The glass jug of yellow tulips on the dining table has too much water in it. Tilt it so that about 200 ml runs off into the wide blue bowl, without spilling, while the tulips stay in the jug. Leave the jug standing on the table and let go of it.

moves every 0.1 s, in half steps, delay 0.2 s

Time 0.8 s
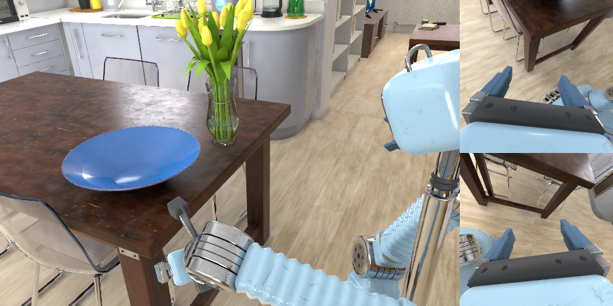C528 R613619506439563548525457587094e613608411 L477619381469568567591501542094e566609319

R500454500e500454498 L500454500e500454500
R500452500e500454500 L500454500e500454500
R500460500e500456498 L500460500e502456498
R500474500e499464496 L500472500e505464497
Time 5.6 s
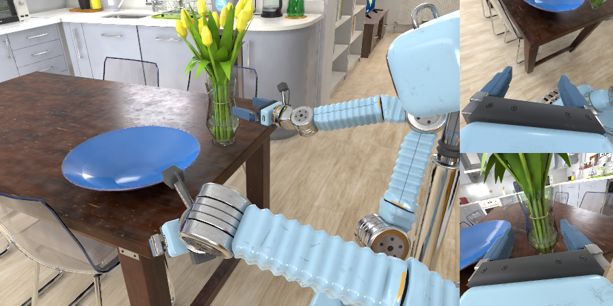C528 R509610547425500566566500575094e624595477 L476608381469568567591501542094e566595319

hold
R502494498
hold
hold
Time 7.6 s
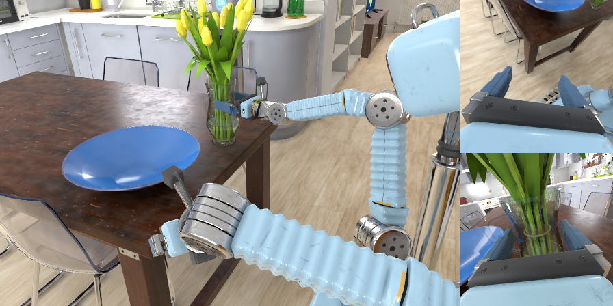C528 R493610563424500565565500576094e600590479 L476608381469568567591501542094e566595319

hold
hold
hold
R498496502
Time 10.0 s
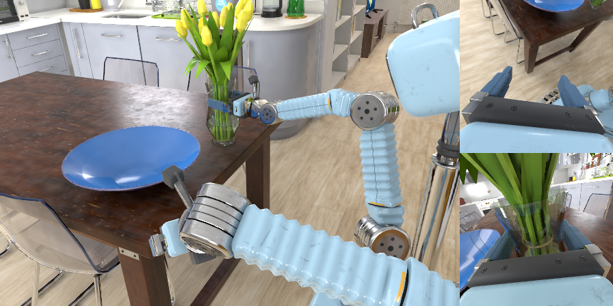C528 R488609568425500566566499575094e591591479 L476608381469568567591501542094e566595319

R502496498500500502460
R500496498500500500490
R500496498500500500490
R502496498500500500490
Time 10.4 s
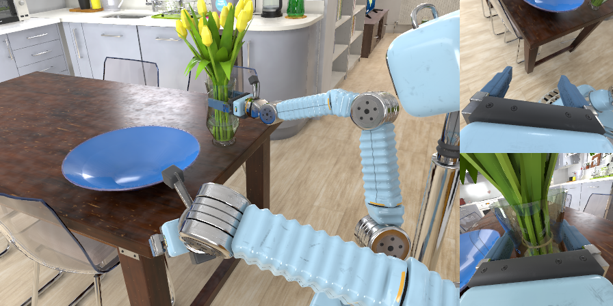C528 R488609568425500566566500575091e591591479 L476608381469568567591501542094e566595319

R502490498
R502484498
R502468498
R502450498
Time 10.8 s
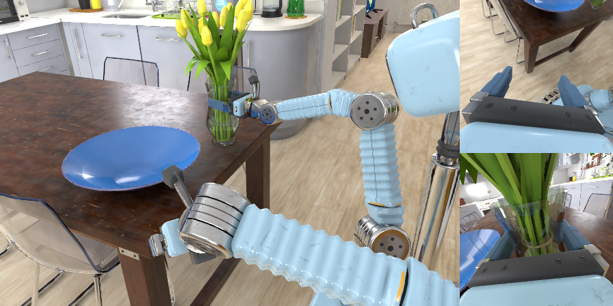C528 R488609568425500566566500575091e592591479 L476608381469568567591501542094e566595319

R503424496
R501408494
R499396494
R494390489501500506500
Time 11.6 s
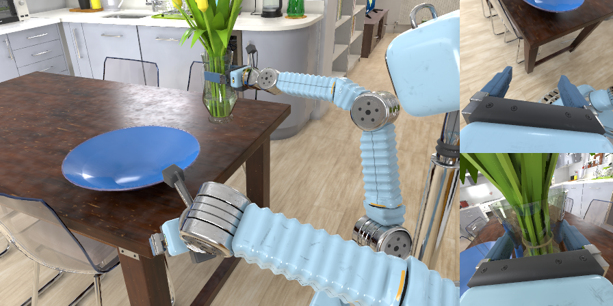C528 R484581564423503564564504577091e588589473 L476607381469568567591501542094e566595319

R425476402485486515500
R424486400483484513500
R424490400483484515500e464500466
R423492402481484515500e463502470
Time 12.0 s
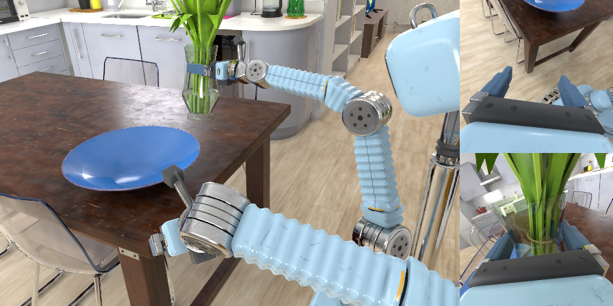C528 R469576547417502556555519581091e581588466 L476608381469568567591501542094e566595319

R424494400479484514500e459504470
R423498402477484514500e459506470
R425500402473484515500e455508469
R428504407471484515500e454510467
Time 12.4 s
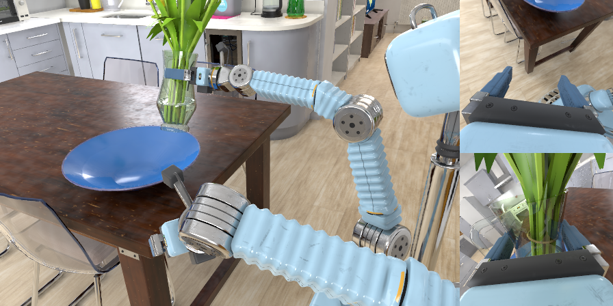C528 R454577528411502546543537582091e574588459 L476608381469568567591501542094e567595319

R430504409469484514500e452512464
R434504412467486514500e453514469
R437506416467486514500e456516473
R440504419469486514500e459518480
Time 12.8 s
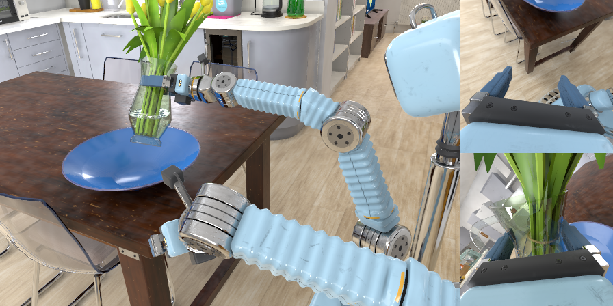C528 R439579510407503536531559575091e564590452 L476608381469568567591501542094e567595319

R447504429471488513500e462518485
R453502436473488511500e466518487
R460498443476490510500
R464496452480492510500
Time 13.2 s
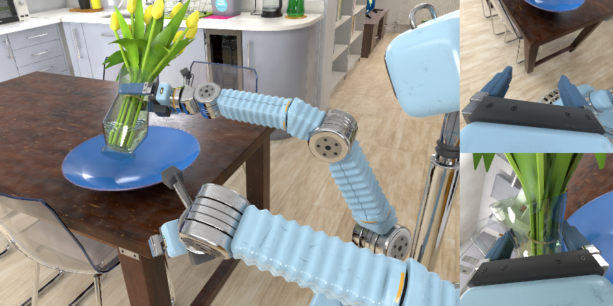C528 R427582496404503528520575563091e557594448 L476608381469568567591501542094e567595319

R473494462484494509500
R479494471486496508500
R490492480491496504500
R494490487493498505500
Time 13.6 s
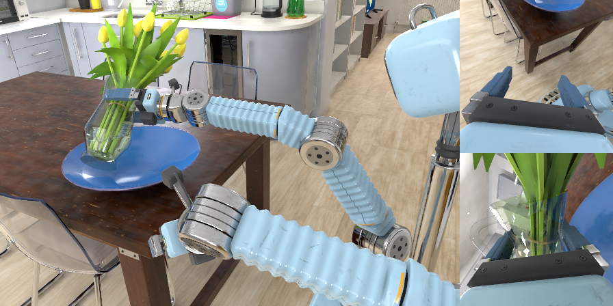C528 R420584487403501523514583554091e552596446 L476608381469568567591501542094e567595319

hold
R500490498495500505500
hold
hold
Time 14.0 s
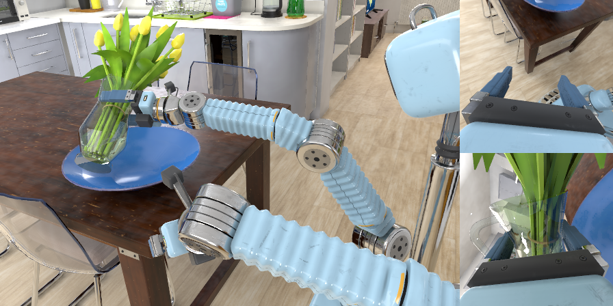C528 R419584485402501522513584553091e551597445 L476608381469568567591501542094e567595319

R504490501495498503500
hold
hold
hold
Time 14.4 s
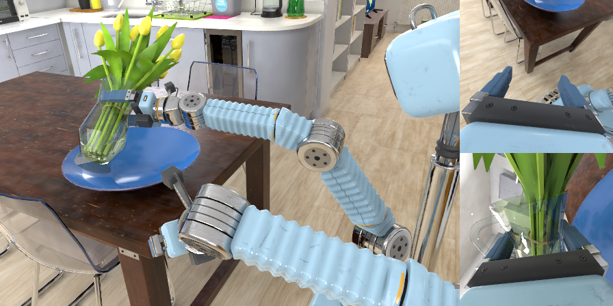C528 R419584485402501521512585552091e551597446 L476608381469568567591501542094e567595319

hold
hold
R506488501
hold
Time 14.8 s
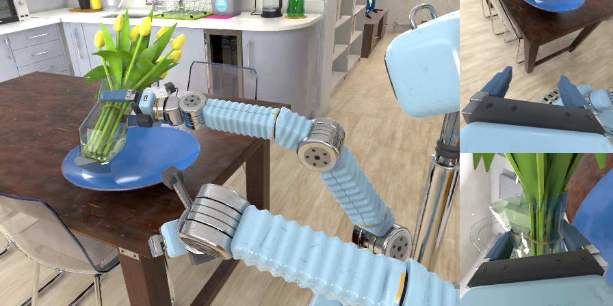C528 R419584485402501522512584552091e551597446 L476608381469568567591501542094e567595319

R506486501
hold
hold
hold
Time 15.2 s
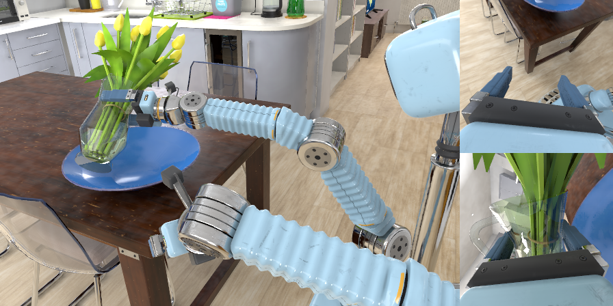C528 R419583486402501521512585552091e551597446 L476608381469568567591501542094e567595319

hold
hold
hold
hold
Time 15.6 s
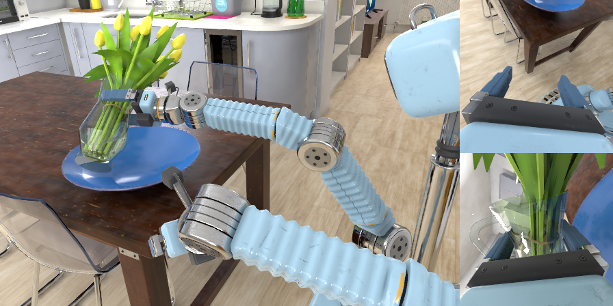C528 R419583486402501522512585552091e551597446 L476608381469568567591501542094e567595319

hold
hold
hold
hold
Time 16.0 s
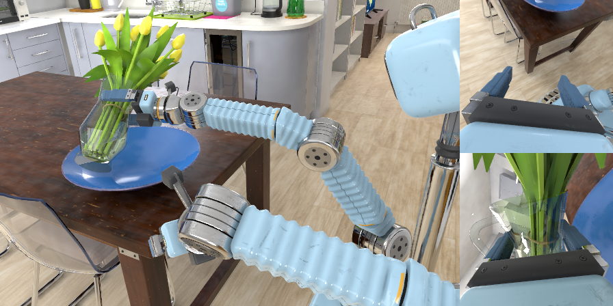C528 R419583486402501522512585552091e551597446 L476608381469568567591501542094e567595319

hold
hold
hold
hold
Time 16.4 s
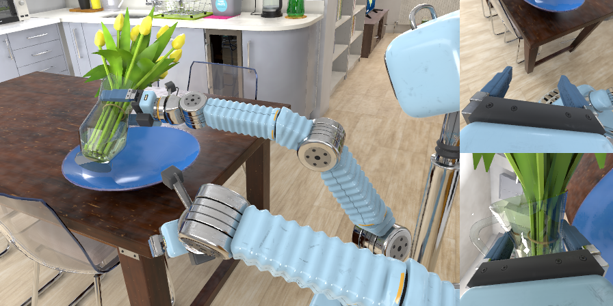C528 R419583486402501522512585552091e551597446 L476608381469568567591501542094e567595319

hold
hold
hold
hold
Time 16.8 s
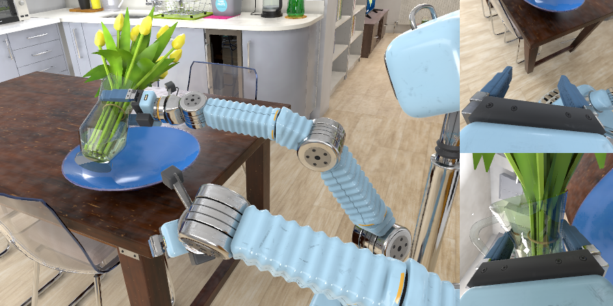C528 R419583486402501522512585552091e551597446 L476608381469568567591501542094e567595319

hold
hold
hold
hold
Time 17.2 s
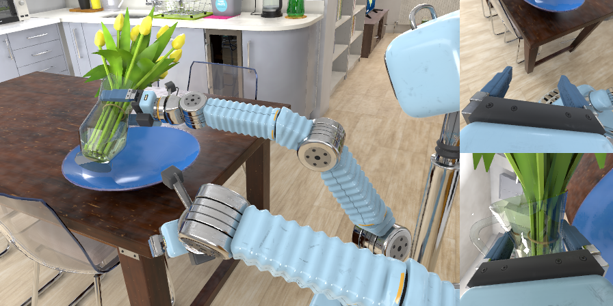C528 R419583486402501522512585552091e551597446 L476608381469568567591501542094e567595319

hold
hold
hold
hold
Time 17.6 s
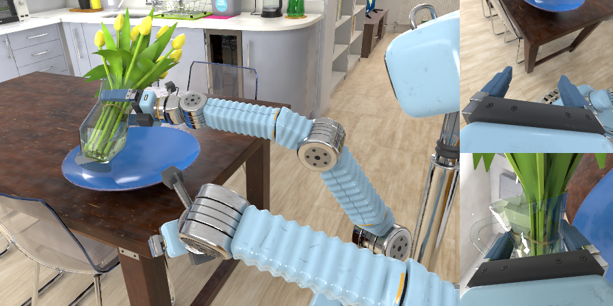C528 R419583486402501522512585552091e551597446 L476608381469568567591501542094e567595319

hold
hold
hold
hold
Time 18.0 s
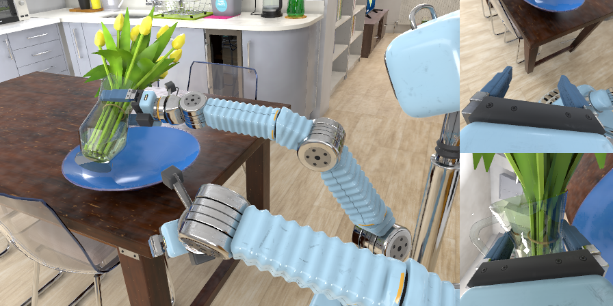C528 R419583486402501522512585552091e551597446 L476608381469568567591501542094e567595319

hold
hold
hold
hold
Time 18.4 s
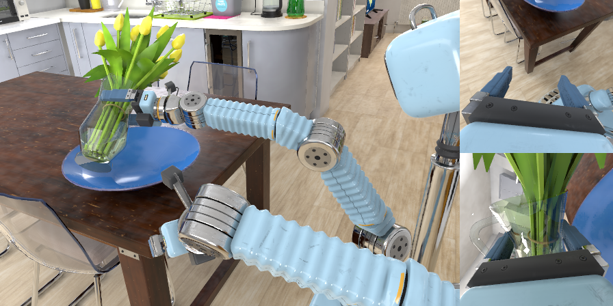C528 R419583486402501522512585552091e551597446 L476608381469568567591501542094e567595319

hold
hold
hold
hold
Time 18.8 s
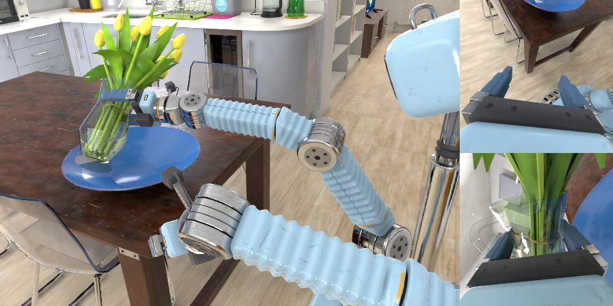C528 R419583486402501522512585552091e551597446 L476608381469568567591501542094e567595319

hold
hold
hold
hold
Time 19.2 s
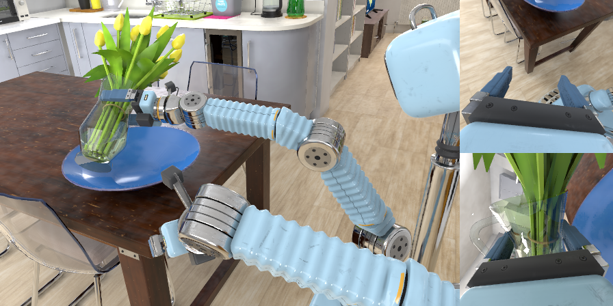C528 R419583486402501522512585552091e551597446 L476608381469568567591501542094e567595319

hold
hold
hold
hold
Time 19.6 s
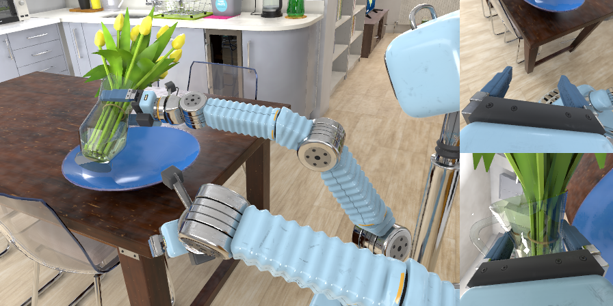C528 R419583486402501522512585552091e551597446 L476608381469568567591501542094e567595319

hold
hold
hold
hold
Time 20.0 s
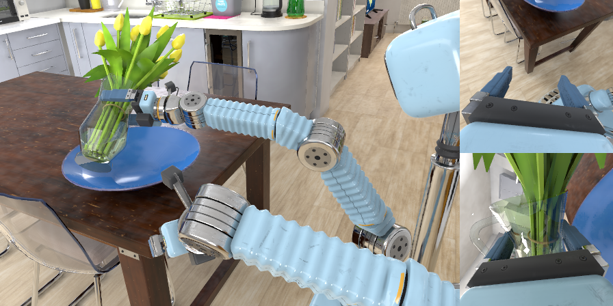C528 R419583486402501522512585552091e551597446 L476608381469568567591501542094e567595319

hold
hold
hold
hold
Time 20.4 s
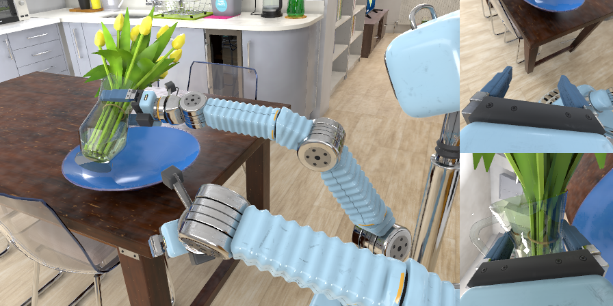C528 R419583486402501522512585552091e551597446 L476608381469568567591501542094e567595319

hold
hold
hold
hold
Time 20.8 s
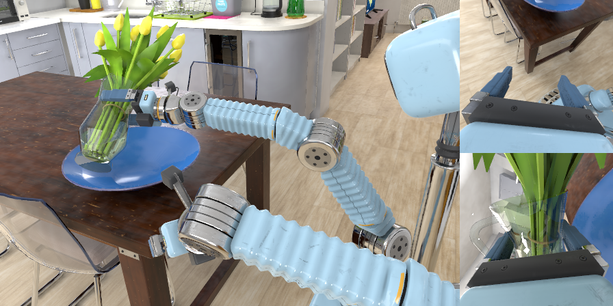C528 R419583486402501522512585552091e551597446 L476608381469568567591501542094e567595319

hold
hold
hold
hold
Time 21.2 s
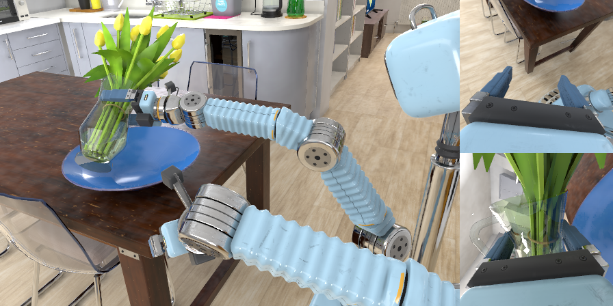C528 R419583486402501522512585552091e551597446 L476608381469568567591501542094e567595319

hold
hold
hold
hold
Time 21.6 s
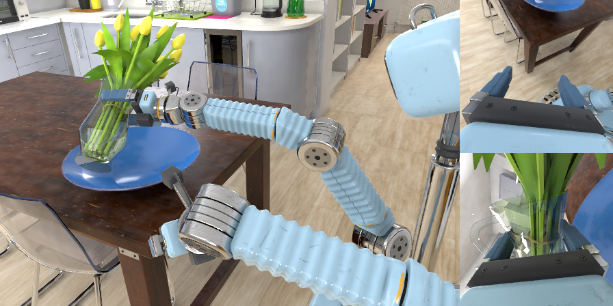C528 R419583486402501522512585552091e551597446 L476608381469568567591501542094e567595319

hold
hold
hold
hold
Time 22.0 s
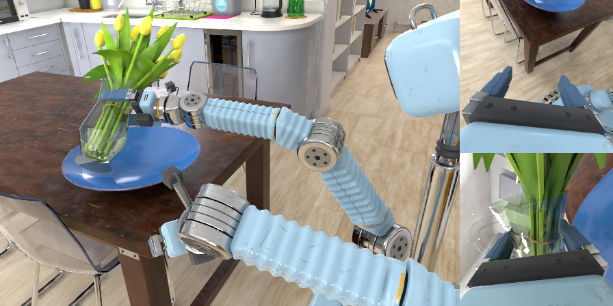C528 R419583486402501522512585552091e551597446 L476608381469568567591501542094e567595319

hold
hold
hold
hold
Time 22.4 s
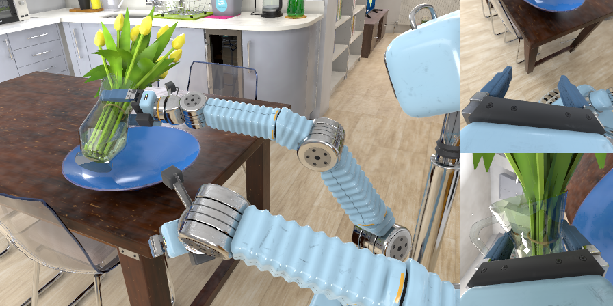C528 R419583486402501522512585552091e551597446 L476608381469568567591501542094e567595319

hold
hold
hold
hold
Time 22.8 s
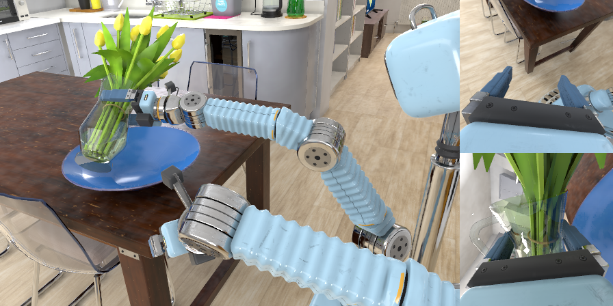C528 R419583486402501522512585552091e551597446 L476608381469568567591501542094e567595319

hold
hold
hold
hold
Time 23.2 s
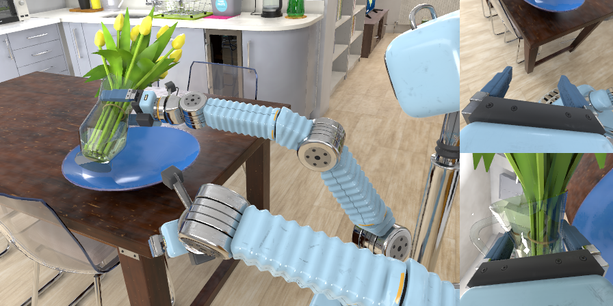C528 R419583486402501522512585552091e551597446 L476608381469568567591501542094e567595319

hold
hold
hold
hold
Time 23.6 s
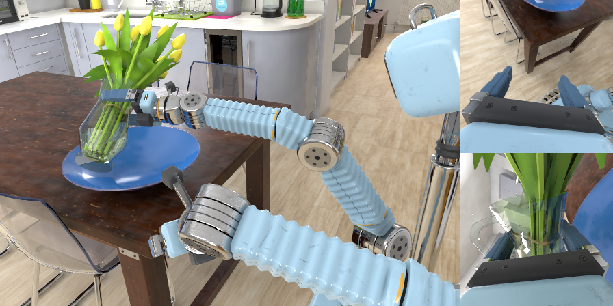C528 R419583486402501522512585552091e551597446 L476608381469568567591501542094e567595319

hold
hold
hold
hold
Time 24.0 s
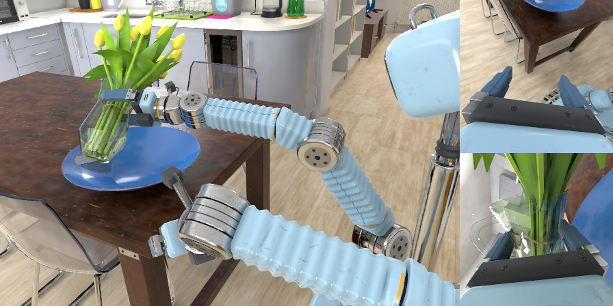C528 R419583486402501522512585552091e551597446 L476608381469568567591501542094e567595319

hold
hold
hold
hold
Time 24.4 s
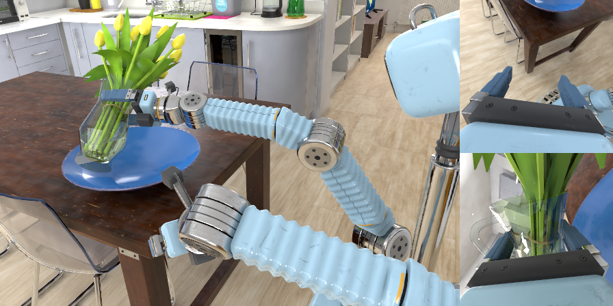C528 R419583486402501522512585552091e551597446 L476608381469568567591501542094e567595319

hold
hold
hold
hold
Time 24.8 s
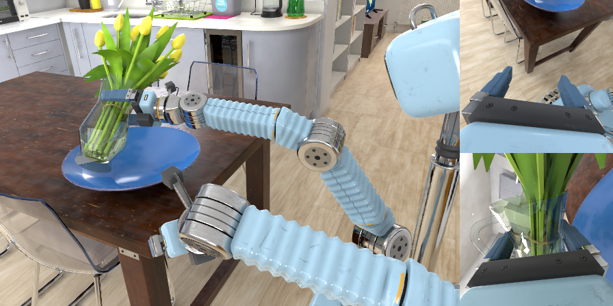C528 R419583486402501522512585552091e551597446 L476608381469568567591501542094e567595319

hold
hold
hold
hold
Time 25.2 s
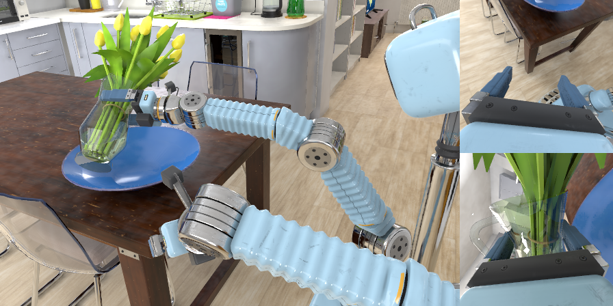C528 R419583486402501522512585552091e551597446 L476608381469568567591501542094e567595319

hold
hold
hold
hold
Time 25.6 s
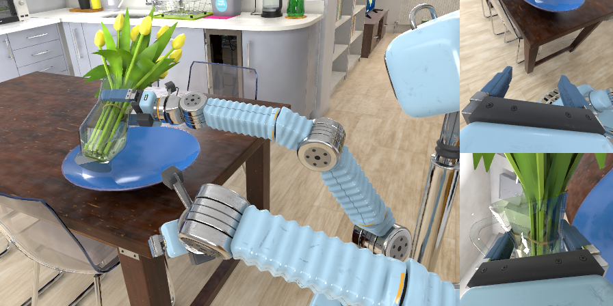C528 R419583486402501522512585552091e551597446 L476608381469568567591501542094e567595319

hold
hold
hold
hold
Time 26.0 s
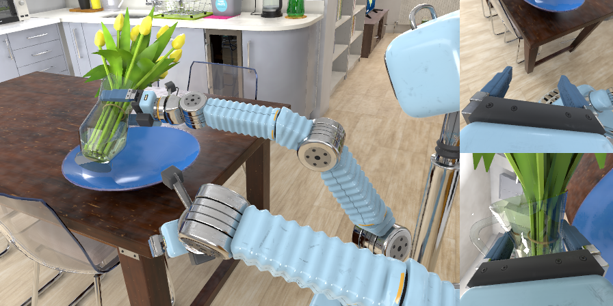C528 R419583486402501522512585552091e551597446 L476608381469568567591501542094e567595319

hold
hold
hold
hold
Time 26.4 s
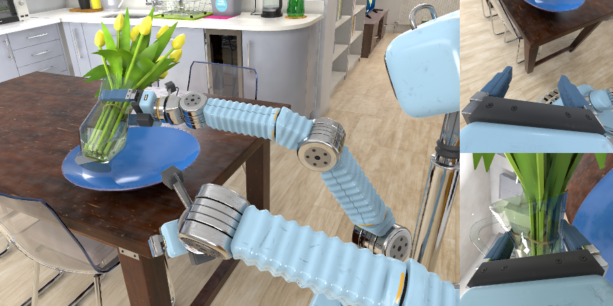C528 R419583486402501522512585552091e551597446 L476608381469568567591501542094e567595319

hold
hold
hold
hold
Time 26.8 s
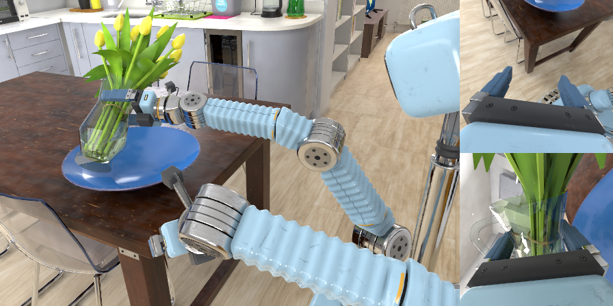C528 R419583486402501522512585552091e551597446 L476608381469568567591501542094e567595319

hold
hold
hold
hold
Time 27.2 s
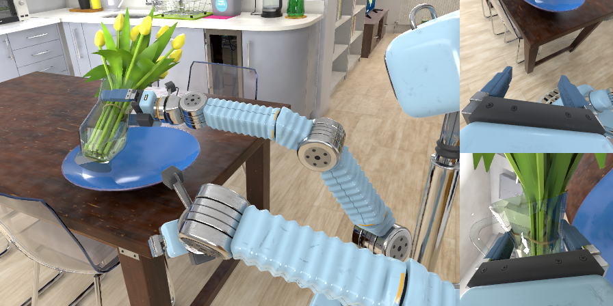C528 R419583486402501522512585552091e551597446 L476608381469568567591501542094e567595319

hold
hold
hold
hold
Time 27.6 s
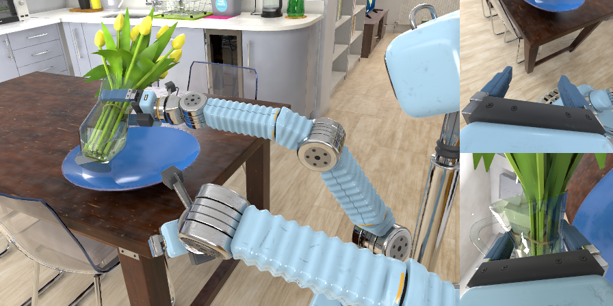C528 R419583486402501522512585552091e551597446 L476608381469568567591501542094e567595319

hold
hold
hold
hold
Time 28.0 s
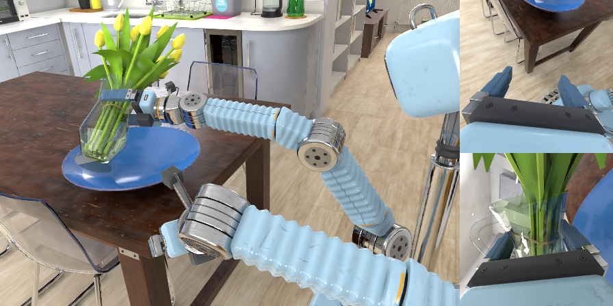C528 R419583486402501522512585552091e551597446 L476608381469568567591501542094e567595319

hold
hold
hold
hold
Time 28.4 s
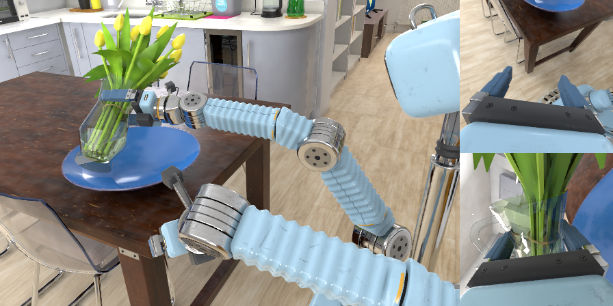C528 R419583486402501522512585552091e551597446 L476608381469568567591501542094e567595319

hold
hold
hold
hold
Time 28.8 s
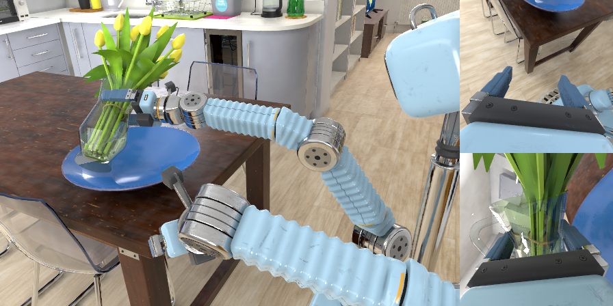C528 R419583486402501522512585552091e551597446 L476608381469568567591501542094e567595319

hold
hold
hold
hold
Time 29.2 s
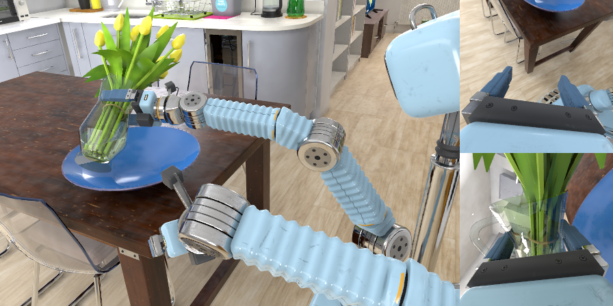C528 R419583486402501522512585552091e551597446 L476608381469568567591501542094e567595319

hold
hold
hold
hold
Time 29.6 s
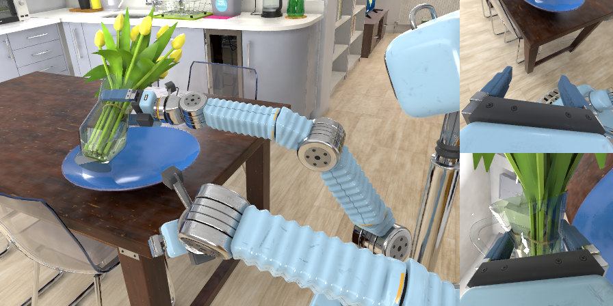C528 R419583486402501522512585552091e551597446 L476608381469568567591501542094e567595319

hold
hold
hold
hold
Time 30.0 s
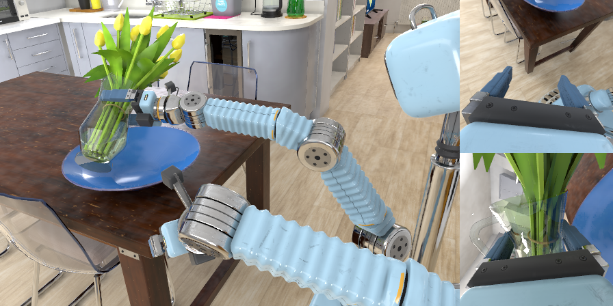C528 R419583486402501522512585552091e551597446 L476608381469568567591501542094e567595319

hold
hold
hold
hold
